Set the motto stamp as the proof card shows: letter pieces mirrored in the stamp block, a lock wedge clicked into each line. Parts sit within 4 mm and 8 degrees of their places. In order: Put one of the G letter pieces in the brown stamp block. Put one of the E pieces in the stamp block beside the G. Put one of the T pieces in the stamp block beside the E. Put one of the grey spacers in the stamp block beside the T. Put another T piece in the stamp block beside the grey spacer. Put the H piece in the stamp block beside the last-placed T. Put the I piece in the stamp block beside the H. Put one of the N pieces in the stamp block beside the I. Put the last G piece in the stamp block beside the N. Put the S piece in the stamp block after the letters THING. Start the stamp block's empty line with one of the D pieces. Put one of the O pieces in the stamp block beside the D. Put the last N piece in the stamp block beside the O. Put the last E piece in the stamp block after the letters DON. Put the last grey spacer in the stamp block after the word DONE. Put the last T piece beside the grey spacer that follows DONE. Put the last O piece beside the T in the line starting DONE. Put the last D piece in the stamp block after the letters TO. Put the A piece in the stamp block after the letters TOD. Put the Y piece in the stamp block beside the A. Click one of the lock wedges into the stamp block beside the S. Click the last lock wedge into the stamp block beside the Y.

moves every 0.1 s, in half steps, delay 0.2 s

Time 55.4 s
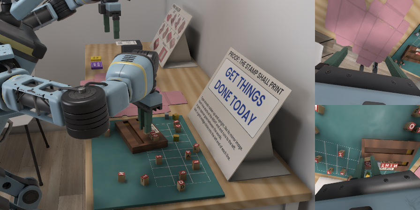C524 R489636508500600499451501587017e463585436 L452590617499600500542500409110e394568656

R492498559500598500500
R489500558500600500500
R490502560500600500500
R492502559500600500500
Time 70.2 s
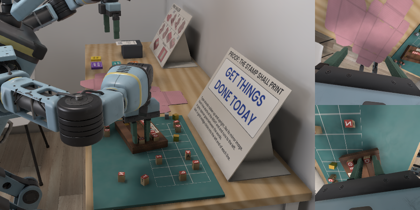C524 R487644503501600501408501460029e459589430 L452590617499600500542500409110e394569656

R451484535500518500500
R428494551500524500500e523490533
R417500560500528500500e529486543
R414502562500530500500
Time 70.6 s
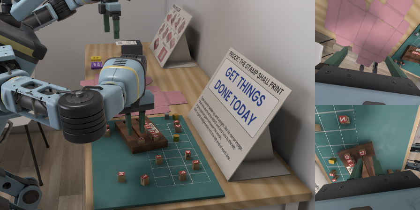C524 R478640509502600500405502470029e462587434 L452590617499600500542500409110e394569656

R421510555501528502500
R436518544501524502500
R459520529501516502500
R482518513
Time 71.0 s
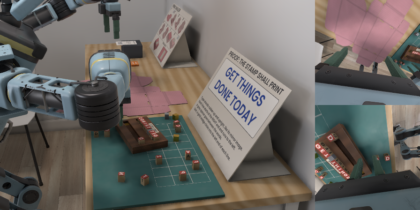C524 R461641521502600500400502490029e469587446 L452590617499600500542500409110e394568656

R495510503500502500500
hold
hold
hold
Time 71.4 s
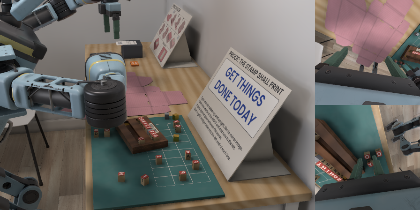C524 R457644524502600500400502496029e470588448 L452590617499600500542500409110e394568656

R502506499501498502500
R501514497501496502500
R501520497501496502500
R500522500
R501518502
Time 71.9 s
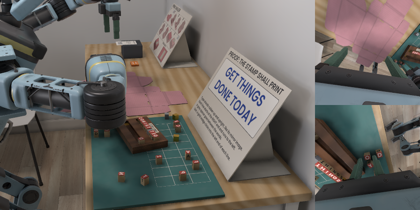C524 R457646524501600500400501494029e469589447 L452590617499600500542500409110e394568656

R500512500500500500486
R500506500
hold
hold
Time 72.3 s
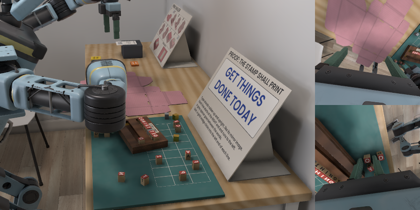C524 R457649524500600501400500493019e469591447 L452590617499600500542500409110e394568656

R500496500
R500476500
R502456499e499476498
R505444497500498500500e497466495
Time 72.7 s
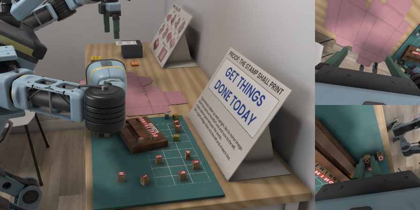C524 R457647524500600501400500493017e469590447 L452590617499600500542500409110e394568656

R514442492500494500500
R541464475498484501500
R572490456498474501500
R594502443500466500500
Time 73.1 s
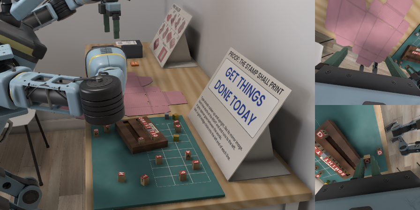C524 R461637521500600501401500487017e467584444 L452590617499600500542500409110e394568656

R602506440500464500500
R581508453500472500500
R553506468499480498500
R526502484499490498500
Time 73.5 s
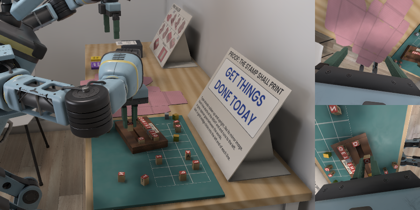C524 R481638509499600501407500464017e462587434 L452590617499600500542500409110e394568656

hold
hold
hold
R501518502
R501534502501498497500
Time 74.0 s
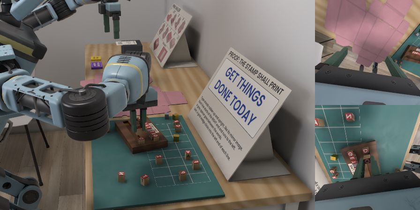C524 R484638507500600500408500460017e461587433 L452590617499600500542500409110e394568656

R502536499
R501528495e497502495
R502516496
R502504499500500500513
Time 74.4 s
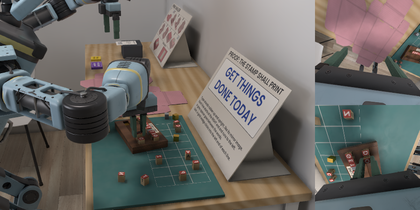C524 R485644507501600501409501459017e461589433 L452590617499600500542500409110e394569656

hold
hold
hold
R500498500
